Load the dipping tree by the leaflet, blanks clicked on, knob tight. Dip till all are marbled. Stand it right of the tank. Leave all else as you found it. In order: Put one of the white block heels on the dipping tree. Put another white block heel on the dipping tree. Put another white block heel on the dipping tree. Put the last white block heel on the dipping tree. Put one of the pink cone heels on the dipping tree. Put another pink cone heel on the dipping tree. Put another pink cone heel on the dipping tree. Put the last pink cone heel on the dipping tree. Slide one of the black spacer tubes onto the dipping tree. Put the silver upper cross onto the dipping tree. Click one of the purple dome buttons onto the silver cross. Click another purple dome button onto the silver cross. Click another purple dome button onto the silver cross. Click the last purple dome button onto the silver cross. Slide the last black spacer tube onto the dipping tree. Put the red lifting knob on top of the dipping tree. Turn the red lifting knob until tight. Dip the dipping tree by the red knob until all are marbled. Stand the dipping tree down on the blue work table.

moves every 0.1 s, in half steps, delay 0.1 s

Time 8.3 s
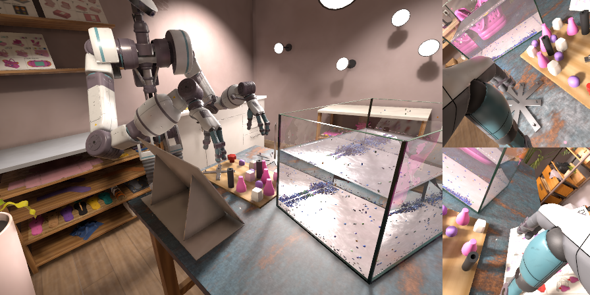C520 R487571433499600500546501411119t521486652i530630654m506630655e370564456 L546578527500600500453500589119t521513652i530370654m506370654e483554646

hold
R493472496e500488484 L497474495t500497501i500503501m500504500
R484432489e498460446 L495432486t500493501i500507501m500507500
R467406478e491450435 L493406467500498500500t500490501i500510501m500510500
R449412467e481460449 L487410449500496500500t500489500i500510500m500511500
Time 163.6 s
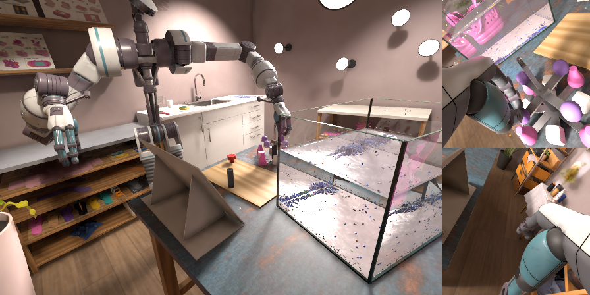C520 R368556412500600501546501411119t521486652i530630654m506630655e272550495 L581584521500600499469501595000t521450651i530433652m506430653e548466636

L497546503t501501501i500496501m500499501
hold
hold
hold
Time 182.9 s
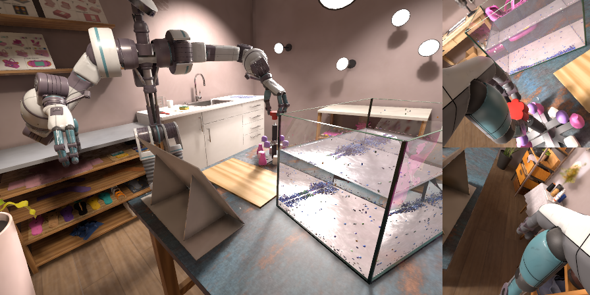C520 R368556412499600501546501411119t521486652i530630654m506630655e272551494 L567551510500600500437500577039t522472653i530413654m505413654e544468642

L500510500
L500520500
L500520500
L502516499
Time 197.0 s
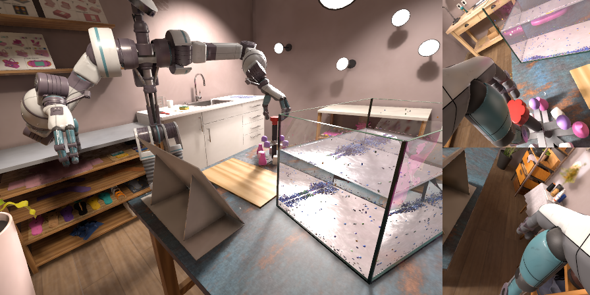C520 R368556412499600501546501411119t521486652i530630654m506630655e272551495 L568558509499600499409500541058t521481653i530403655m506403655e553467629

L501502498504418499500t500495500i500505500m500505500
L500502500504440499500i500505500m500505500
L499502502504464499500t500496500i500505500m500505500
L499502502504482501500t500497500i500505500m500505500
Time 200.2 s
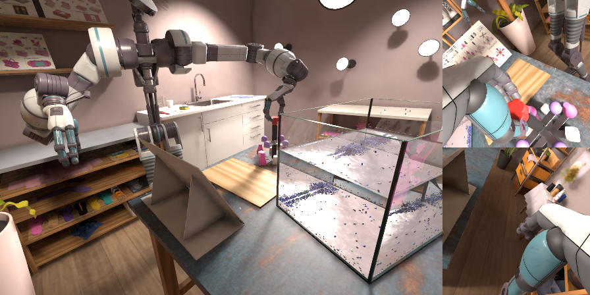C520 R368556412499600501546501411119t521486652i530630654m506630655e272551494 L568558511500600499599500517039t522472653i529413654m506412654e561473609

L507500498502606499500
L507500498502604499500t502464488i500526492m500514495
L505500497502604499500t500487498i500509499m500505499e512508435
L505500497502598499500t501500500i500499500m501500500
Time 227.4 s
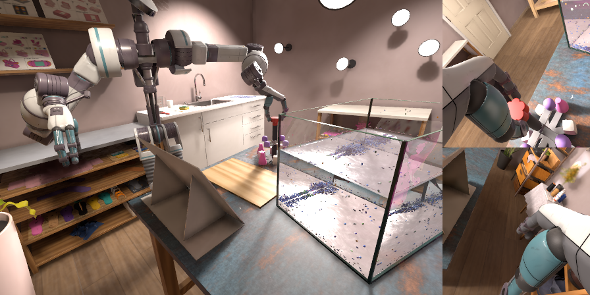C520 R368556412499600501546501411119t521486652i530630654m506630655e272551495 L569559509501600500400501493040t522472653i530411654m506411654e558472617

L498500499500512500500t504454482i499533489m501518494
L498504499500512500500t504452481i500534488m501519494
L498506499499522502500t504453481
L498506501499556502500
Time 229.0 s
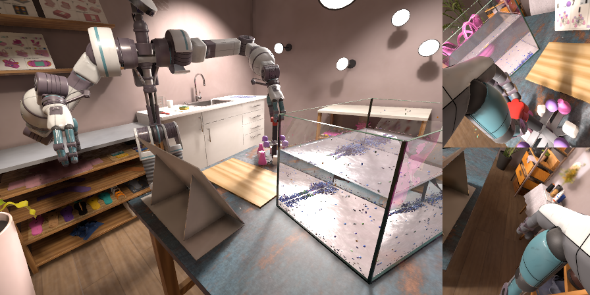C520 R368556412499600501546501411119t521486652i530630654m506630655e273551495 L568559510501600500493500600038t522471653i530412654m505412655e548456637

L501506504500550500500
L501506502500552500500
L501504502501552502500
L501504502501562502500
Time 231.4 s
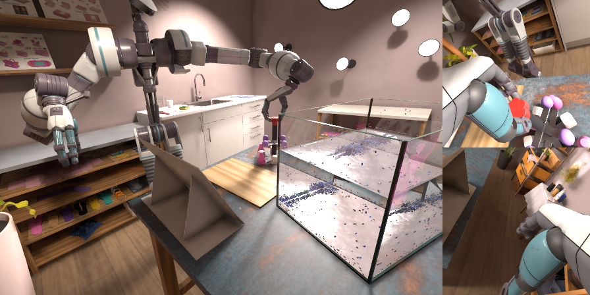C520 R368556413500600501546501411119t521486652i530630654m506630655e273551495 L568559511500600499597500477037t530470653i529411655m504415654e562480602

L506514502502534499500
L506514502500548500500e509506467
L508514502500534500500t493454481e506504477
Lt492455482
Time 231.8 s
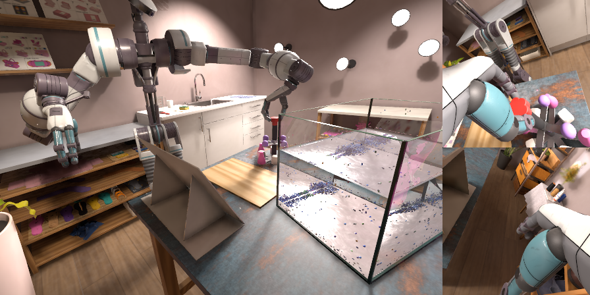C520 R368557412500600501546501411119t521486652i530630654m506630655e272551495 L568559510500600500590500457034t538468652i528410655m504418654e563481597

hold
hold
L507510504502492499500
L507508504502478499500
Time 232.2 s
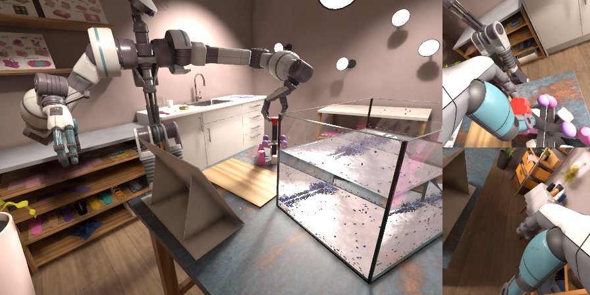C520 R368556412500600501546501411119t521486652i530630654m506630655e272551495 L568559510500600500591500459034t537468652i528410655m504418654e563481598

L507504506500470500500
L505502505500468500500
L503500505500468500500
L503494503500470500500t498455481m502517493
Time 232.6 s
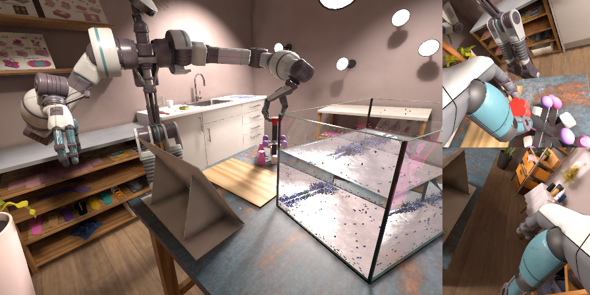C520 R368556412500600501546501411119t521486652i530630654m506630655e273551495 L569559511500600500598500481037t530469653i530410655m504414654e562479602

L502480501500480500500
L500464500t503454480i499535488
L498448499
L498446501t504454480
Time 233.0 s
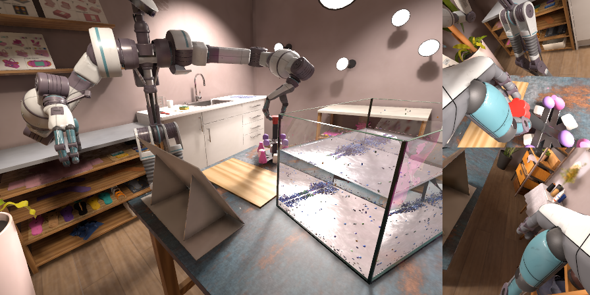C520 R369556412499600501546501411119t521486652i530630654m506630655e273551494 L569554511500600500599500490037t530470653i530411655m505414654e561477606

L498452501
hold
Lt502454480m501516493
hold
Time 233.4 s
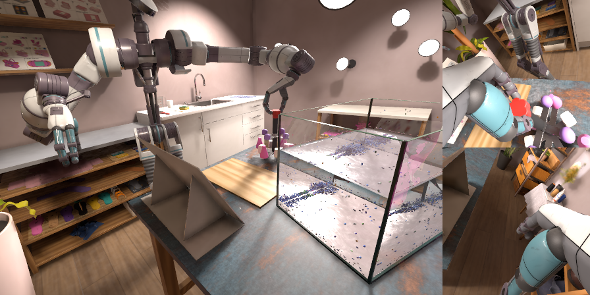C520 R368556412499600501546501411119t521486652i530630654m506630655e272551495 L569549511500600500599500490036t533470653i529411655m505416654e561476606

hold
hold
hold
L496490501
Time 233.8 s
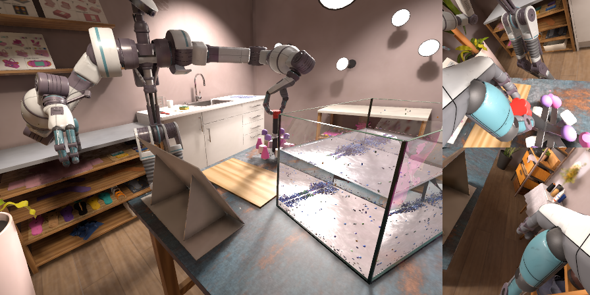C520 R369556412499600501546501411119t521486652i530630654m506630655e273551494 L569550511500600500599500490035t535469653i529411655m504417654e561476606

hold
Lt500454480m502514494
hold
hold
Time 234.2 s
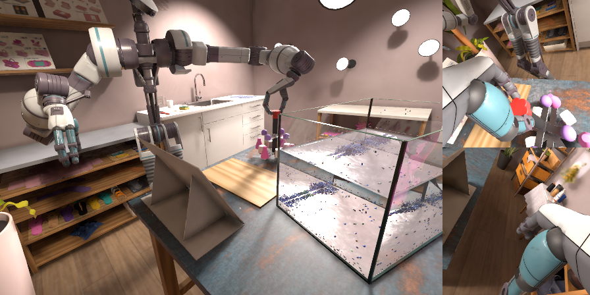C520 R369556412499600501546501411119t521486652i530630654m506630655e272551495 L569550511500600500599500490035t536469653i529411655m505417654e561476606

hold
hold
hold
hold
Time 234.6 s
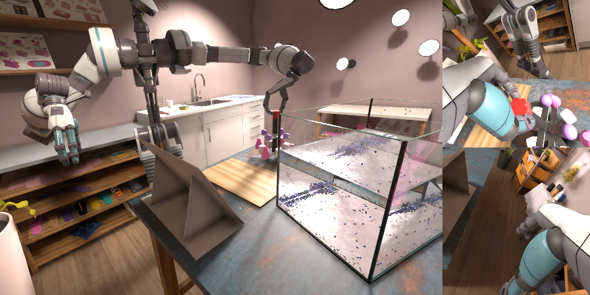C520 R369556412499600501546501411119t521486652i530630654m506630655e272551495 L569550511500600500599500490035t537469652i529411655m505417654e561476606

hold
hold
hold
L498480499
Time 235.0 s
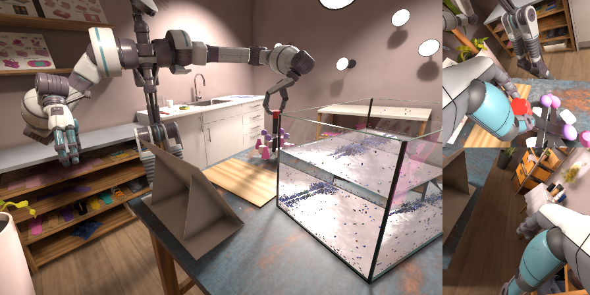C520 R369556412499600501546501411119t521486652i530630654m506630655e272551495 L569550511500600500599500490035t537469652i529411655m505417654e561476606

L499442498t500454480
L500398494t492455481
L499376487500496500500
L499376481502490501500
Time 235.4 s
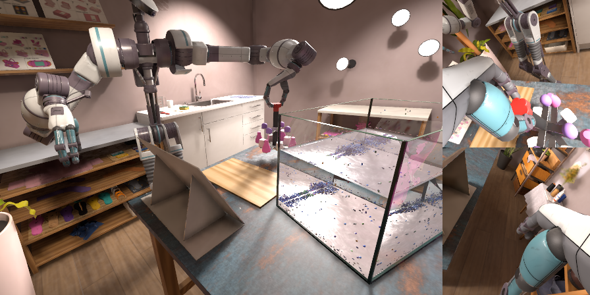C520 R369556412499600501546501411119t521486652i530630654m506630655e273551495 L570534510500600499600500491036t535469653i529411655m505417654e561474606

L501380473502486501500
L503380466500482500500e506486477
L508386457500476500500e508484469
L507388450502472501500e512486458
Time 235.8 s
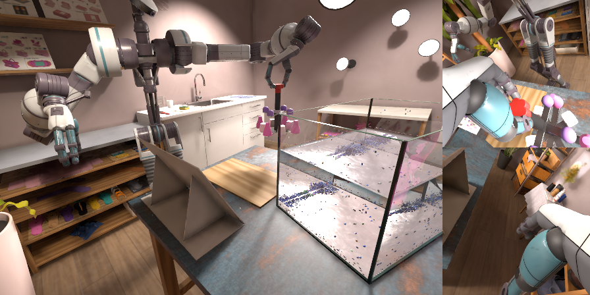C520 R369556412499600501546501411119t521486652i530630654m506630655e273551495 L571511503500600499600500504036t532470653i529411655m505415654e563471602

L507396444502470501500t498454481
L507396436501470498500
L509400428499466498500
L511410422500464500500
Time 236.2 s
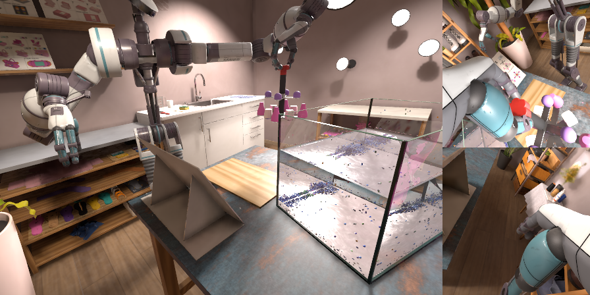C520 R369556412499600501546501411119t521486652i530630654m506630655e272551494 L573491489500600500596500527036t532470653i529411655m505415654e565469590

L512418418500462500500t499454481
L513424416498462499500e504478439
L513432416499462498500e501476442
L513436416499462498500t500454481e500476440
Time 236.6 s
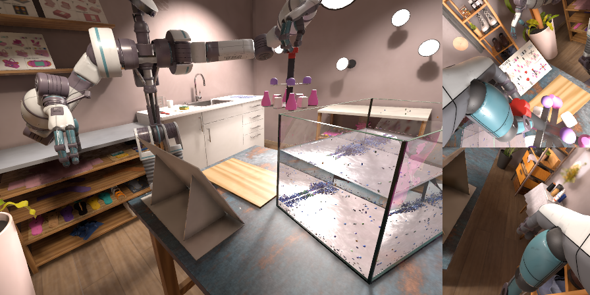C520 R369556412499600501546501411119t521486652i530630654m506630655e272551494 L577477472500600501585500553036t533470653i529411655m505416654e566466576

L511444414499462498500e498480439
L511448414500460500500e496478439
L511452414500460500500e494478440
L514456412499462498500e491476442
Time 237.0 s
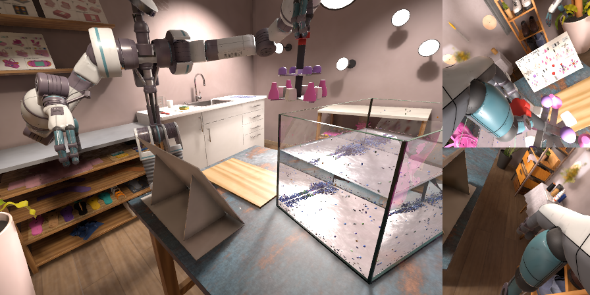C520 R369556412499600501546501411119t521486652i530630654m506630655e272551494 L580468453499600501566500575036t534470653i529411655m505416654e566461563

L514462412499462498500t500454480e491476444
L513466414499462498500e488478445
L513470414499462498500e486480446
L511470414499462498500t494454481i500536488e484478446
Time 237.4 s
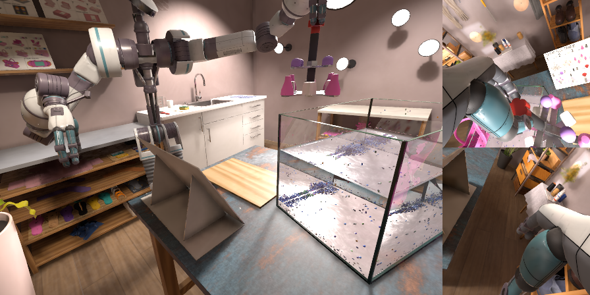C520 R369556412499600501546501411119t521486652i530630654m506630655e272551494 L583463435499600501543499590036t534470653i529411655m505416654e564457550

L511476414499460498500e482478443
L511478414499460498500e480478445
L513478416499462498500e478476444
L512486418499462498500e476478437
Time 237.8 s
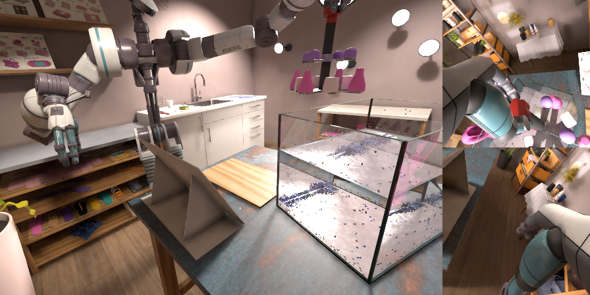C520 R369556412499600501546501411119t521486652i530630654m506630655e272551494 L587460416499600501515499599036t532470653i528411655m504416654e560452537

L512490418499462498500e472480443
L512486420499462496500e470476442
L511496422499462496500e467480437
L511504422499460498500e465486439
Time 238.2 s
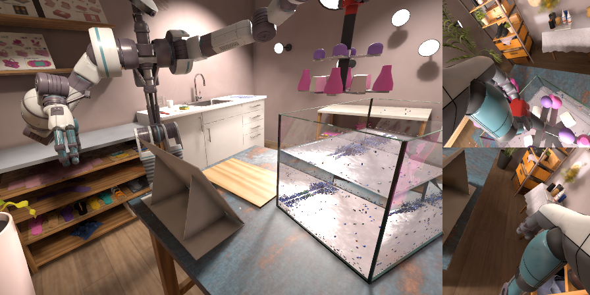C520 R369557412499600501546501411119t521486652i530630654m506630655e272551494 L590461399499600501487498599036t531470653i528411655m504416654e554448523

L509504428499460498500e462484442
L509520436499464496500e465494445
L506550456499476496500e485516471
L502574478e502534499
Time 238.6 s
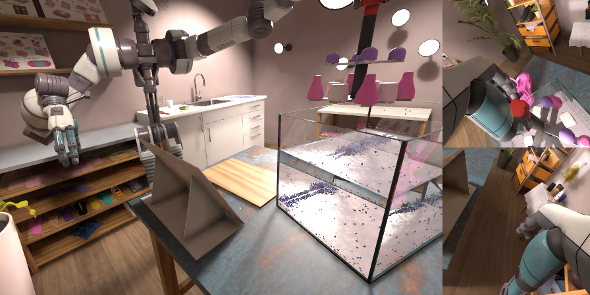C520 R368556412499600501546501411119t521486652i530630654m506630655e272551495 L592467385499600501463499593037t531470653i528411655m504416654e548448512

L504592495e514550516
L503592505e519550522
L500590506500500500500e514548525
L496588505e511546522
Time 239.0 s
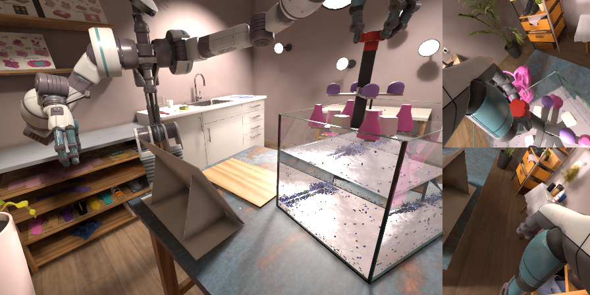C520 R369556412499600501546501411119t521486652i530630654m506630655e272551494 L593489385500600501462499592037t531470653i528411655m504415654e551459515

L495574503e508538515
L493560502e506532510
L495550503e504526509
L497542503e502522509
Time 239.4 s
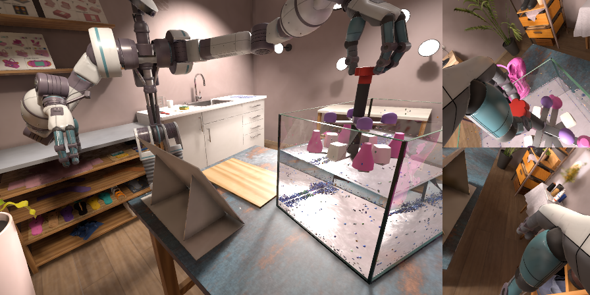C520 R369556412499600501546501411119t521486652i530630654m506630655e272551494 L592506384500600501462499593037t531470653i528411655m504415654e553466517

L498542506e502522507
L498548506e502524507
L497548503e501524504
L498548501e499522504
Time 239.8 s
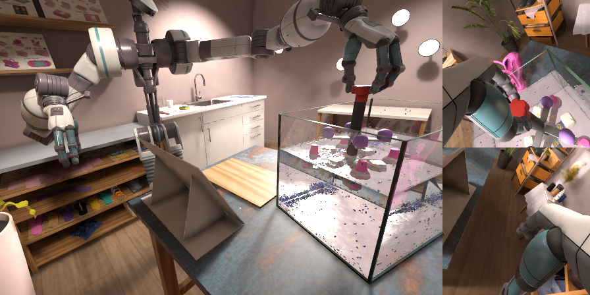C520 R369556412499600501546501411119t521486652i530630654m506630655e272551495 L592517385500600501462499593037t531470653i528411655m504415654e553472519

L498546499e499520502
L498548501e499522504
L496546501e499522504
L498542501e499520504
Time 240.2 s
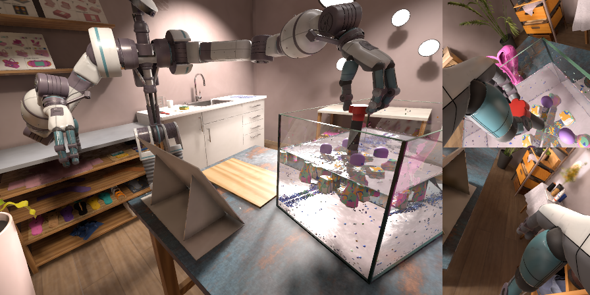C520 R368556412499600501546501411119t521486652i530630654m506630655e272551495 L592529385500600501462499593037t531470653i528411655m504415654e553477519

L499544504e498522501
L499548504e498524501
L499546502e498522501
L498542501e496520499
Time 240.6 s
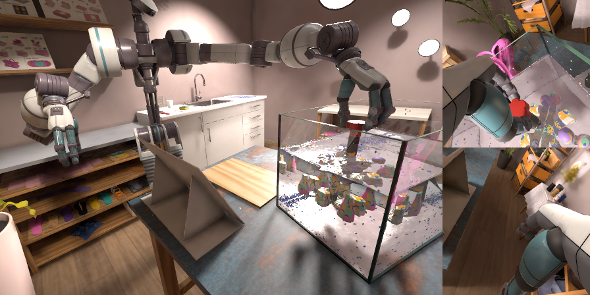C520 R369556412499600501546501411119t521486652i530630654m506630655e272551495 L592541385500600501462499593037t531470653i528411655m504415654e552482519

L498524501e498512499
Le499500502
hold
hold
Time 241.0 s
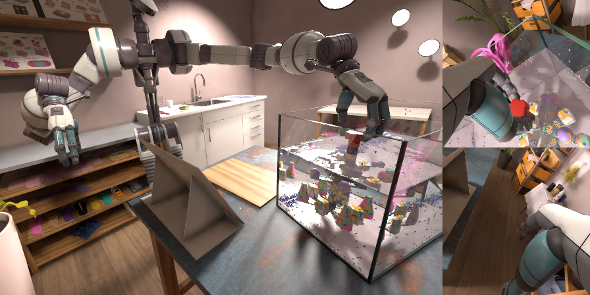C520 R369556412499600501546501411119t521486652i530630654m506630655e272551495 L592545385500600501462499593037t531470653i528411655m504415654e552484519

L498492501
hold
L498490501
hold
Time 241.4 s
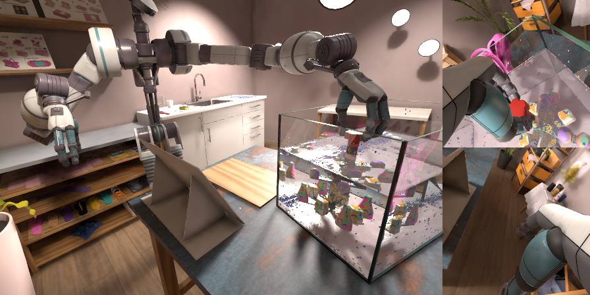C520 R369556412499600501546501411119t521486652i530630654m506630655e272551495 L592545385500600501462499593037t531470653i528411655m504415654e552484519

hold
hold
hold
hold
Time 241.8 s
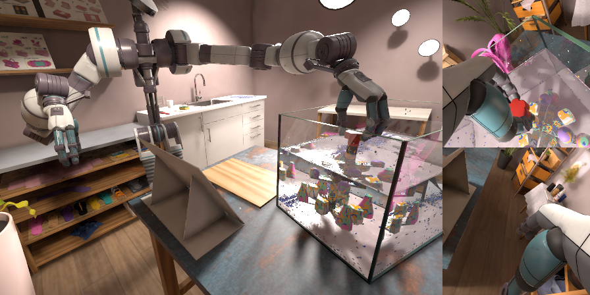C520 R368556412499600501546501411119t521486652i530630654m506630655e272551495 L592545385500600501462499593037t531470653i528411655m504415654e552484519

hold
hold
hold
L498464501
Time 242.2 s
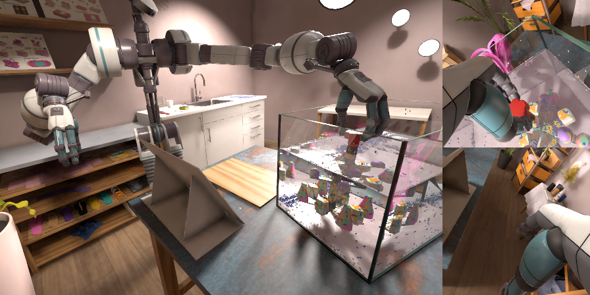C520 R369556412499600501546501411119t521486652i530630654m506630655e272551495 L592545385500600501462499593037t531470653i528411655m504415654e552484519

L498438501
L498420499
L498424501e504466501
L497430503e504466501
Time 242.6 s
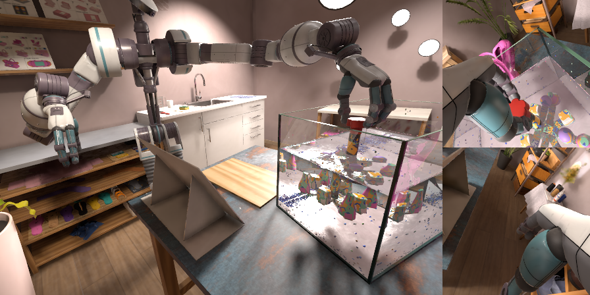C520 R368556412499600501546501411119t521486652i530630654m506630655e272551495 L592533385500600501462499593037t531470653i528411655m504415654e553479519

L499428502e504468501
L502424501e501468498
L499426502e499468498
L498424501e499468498
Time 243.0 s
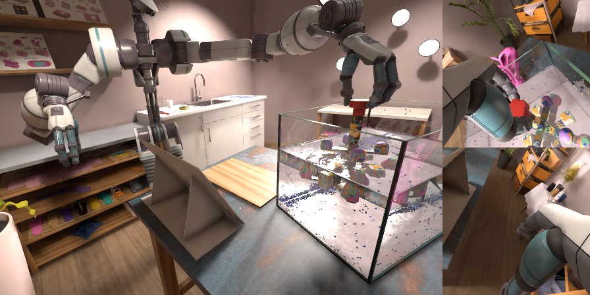C520 R369556412499600501546501411119t521486652i530630654m506630655e272551495 L592520385500600501462499593037t531470653i528411655m504415654e553473519

L498422501e497466495
L498426501e495468495
L498426501e497468495
L499424502e495466496
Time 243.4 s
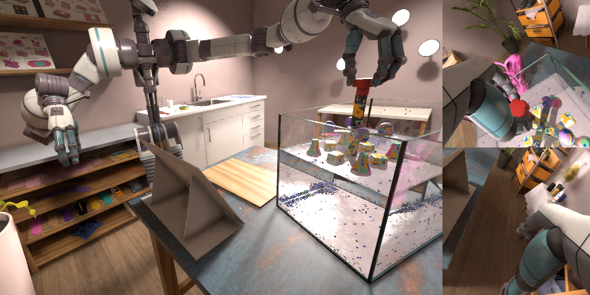C520 R369556412499600501546501411119t521486652i530630654m506630655e272551495 L592506385500600501462499593037t531470653i528411655m504415654e553467518

L499428504e495468495
L497444503e494478498
L495468503e497490497
Le498498499
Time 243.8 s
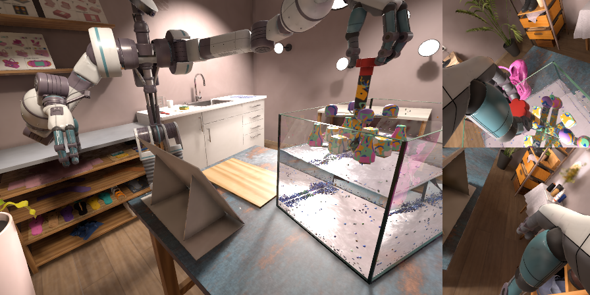C520 R369556412499600501546501411119t521486652i530630654m506630655e272551494 L592497385500600501462499593037t531470653i528411655m504415654e552463517

L499490502
hold
hold
hold
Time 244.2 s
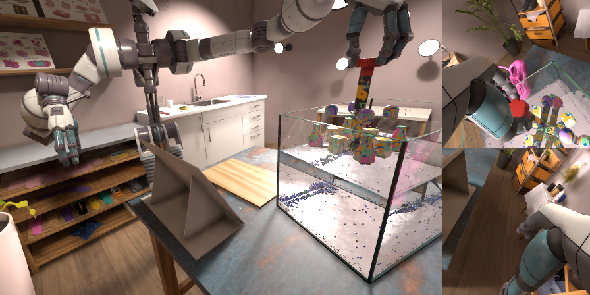C520 R369556412499600501546501411119t521486652i530630654m506630655e272551494 L593498385500600501462499593037t531470653i528411655m504415654e552463517

hold
hold
hold
hold
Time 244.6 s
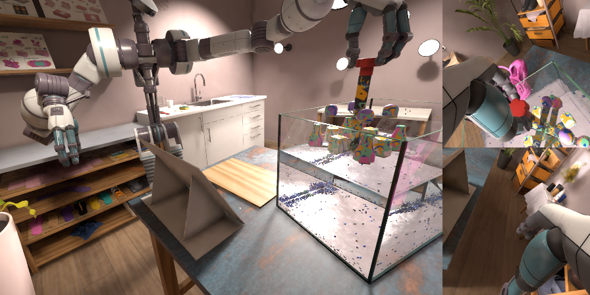C520 R369556412499600501546501411119t521486652i530630654m506630655e272551494 L593498385500600501462499593037t531470653i528411655m504415654e552463517

hold
hold
hold
hold
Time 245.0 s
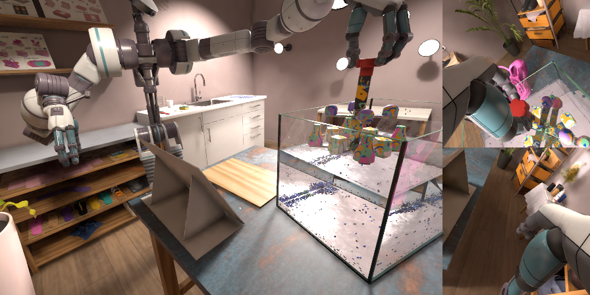C520 R369556412499600501546501411119t521486652i530630654m506630655e272551494 L593498385500600501462499593037t531470653i528411655m504415654e552463517

hold
hold
hold
hold
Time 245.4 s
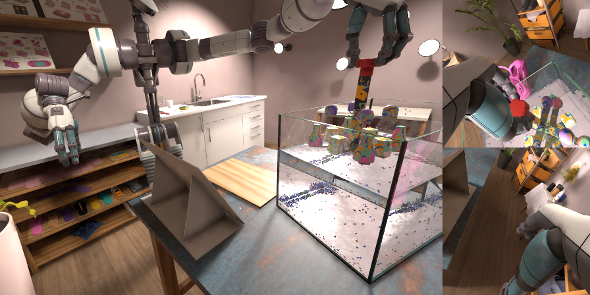C520 R369556412499600501546501411119t521486652i530630654m506630655e272551494 L593498385500600501462499593037t531470653i528411655m504415654e552463517

hold
hold
hold
hold
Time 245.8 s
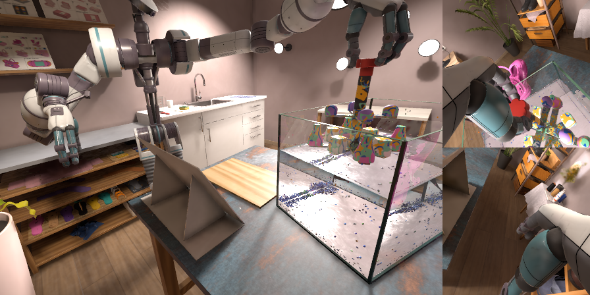C520 R369556412499600501546501411119t521486652i530630654m506630655e272551494 L593498385500600501462499593037t531470653i528411655m504415654e552463517

hold
hold
hold
hold
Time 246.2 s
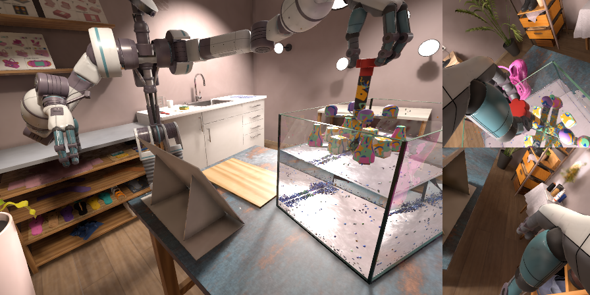C520 R369556412499600501546501411119t521486652i530630654m506630655e272551494 L593498385500600501462499593037t531470653i528411655m504415654e552463517

hold
hold
hold
hold
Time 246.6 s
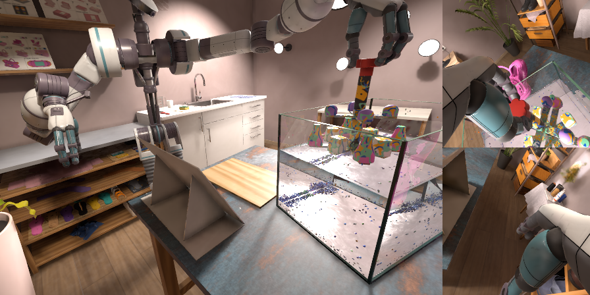C520 R369556412499600501546501411119t521486652i530630654m506630655e272551494 L593498385500600501462499593037t531470653i528411655m504415654e552463517

hold
hold
hold
hold
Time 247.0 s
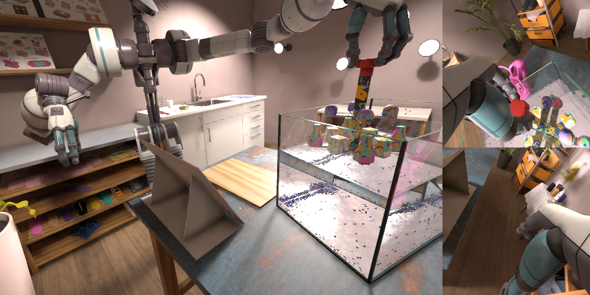C520 R369556412499600501546501411119t521486652i530630654m506630655e272551494 L593498385500600501462499593037t531470653i528411655m504415654e552463517

hold
hold
hold
hold
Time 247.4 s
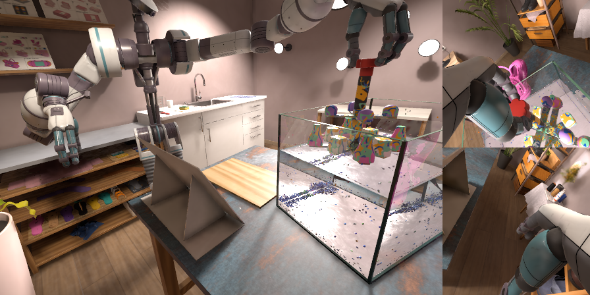C520 R369556412499600501546501411119t521486652i530630654m506630655e272551494 L593498385500600501462499593037t531470653i528411655m504415654e552463517

hold
hold
hold
hold
